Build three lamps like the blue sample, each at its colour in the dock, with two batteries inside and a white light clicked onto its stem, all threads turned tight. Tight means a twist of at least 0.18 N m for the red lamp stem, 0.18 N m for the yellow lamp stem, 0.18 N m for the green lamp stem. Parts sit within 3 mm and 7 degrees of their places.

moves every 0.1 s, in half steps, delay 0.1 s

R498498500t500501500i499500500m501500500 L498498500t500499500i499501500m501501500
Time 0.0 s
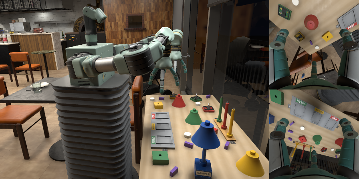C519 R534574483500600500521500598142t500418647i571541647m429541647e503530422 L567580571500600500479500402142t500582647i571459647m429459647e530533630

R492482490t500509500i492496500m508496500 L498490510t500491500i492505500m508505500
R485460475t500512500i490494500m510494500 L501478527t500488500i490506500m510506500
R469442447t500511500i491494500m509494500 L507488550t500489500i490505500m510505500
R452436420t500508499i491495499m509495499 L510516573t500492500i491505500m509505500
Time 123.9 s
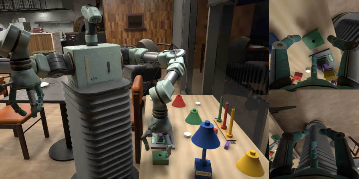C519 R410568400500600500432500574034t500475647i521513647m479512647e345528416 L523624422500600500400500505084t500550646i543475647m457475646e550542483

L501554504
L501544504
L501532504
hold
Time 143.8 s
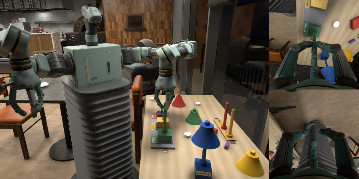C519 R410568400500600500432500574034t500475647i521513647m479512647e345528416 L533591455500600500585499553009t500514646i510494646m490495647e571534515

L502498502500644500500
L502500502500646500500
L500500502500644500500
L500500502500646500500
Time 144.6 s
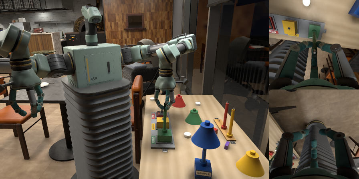C519 R410568400500600500432500574034t500475647i521513647m479512647e345528416 L533591455500600500547500412008t500514646i510494646m490495647e570526515

L502500502500646500500
L502498502500644500500
L502500502500644500500
L502500502500644500500
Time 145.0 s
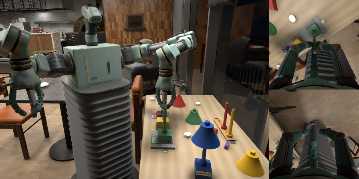C519 R410568400500600500432500574034t500475647i521513647m479512647e345528416 L533591455500600500467500406008t500514646i510494646m490495647e569522515

L502500502500646500500i486511490m516508490e491476496
L502500502500646500500
L500498502500646500500
L500500502500646500500
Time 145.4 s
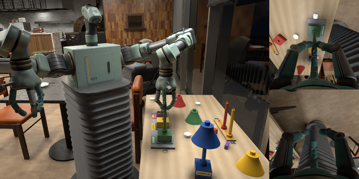C519 R410568400500600500432500574034t500475647i521513647m479512647e345528416 L534591455500600500408500460008t500514646i510494646m490495646e568518515

L500498502500646500500
L500498502500646500500
L499498504500646500500
L499500504500646500500
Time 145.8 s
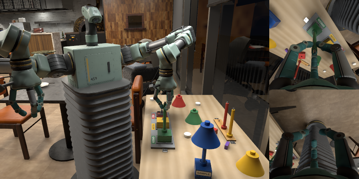C519 R411568400500600500432500574034t500475647i521513647m479512647e345528416 L534591455500600500409500541008t500514646i510494646m490495646e567516515

L499498504500646500500
L500498502500638500500
L502498502500598500500
L502498502500554500500
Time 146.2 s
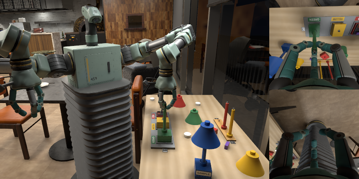C519 R410568400500600500432500574034t500475647i521513647m479512647e345528416 L533591455500600500468500595008t500514646i510494646m490495646e566514515

hold
hold
hold
hold
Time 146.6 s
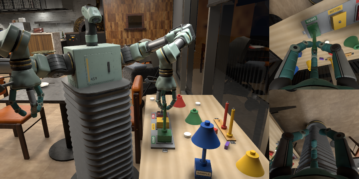C519 R410568400500600500432500574034t500475647i521513647m479512647e345528416 L533591455500600500491500600008t500514646i510495646m490495646e566514515

L499500504500454500500t500494497i493506496m508504496
L499500504500408500500t500499500i499500500m501500500
L501500504500372500500t500502500i501499500m498499500
L501500504500360500500t500503500i501498500m497500500
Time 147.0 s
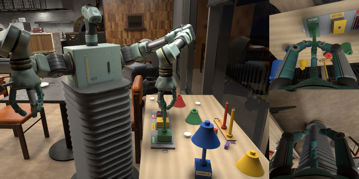C519 R410568400500600500432500574034t500475647i521513647m479512647e345528416 L533591455500600500463500593011t500515646i512495647m490493647e566514515

L502498502500356500500t500504499i502497499m496500499
L500498502498354500500t500506500i506496500m493497500
L500498502498354500500t500504500m494496500
L499498504498354500500
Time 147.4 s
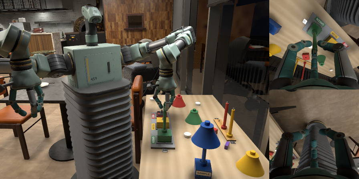C519 R410568400500600500432500574034t500475647i521513647m479512647e345528416 L534592455500600500407500536021t500520646i515492646m485492646e567517515

L499498504500354500500e503510496
L499498504500354500500
L502498502500354500500
L500498502500354500500
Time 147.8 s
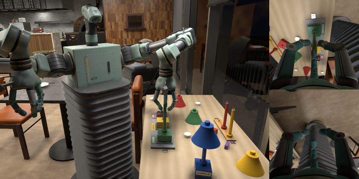C519 R410568400500600500432500574034t500475647i521513647m479512647e345528416 L533592455500600500411500455026t500521646i518490647m482490647e568519515

L502496502498354500500
L499498504498356500500
L501498504500356500500
L499498504500354500500
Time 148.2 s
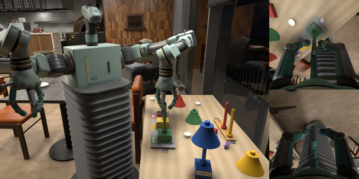C519 R410568400500600500432500574034t500475647i521513647m479512647e345528416 L533592455500600500472500404026t500521646i518490647m482490647e569521515

L502498502500354500500
L500498502500354500500
L500498502500354500500
L500498502500354500500
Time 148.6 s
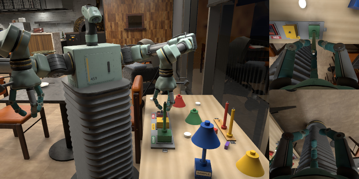C519 R410568400500600500432500574034t500475647i521513647m479512647e345528416 L534592455500600500553500415026t500521646i518490647m482490647e570525515

L499498504500354500500
L499498504500354500500
L501498504500356498500
L502498502500356498500
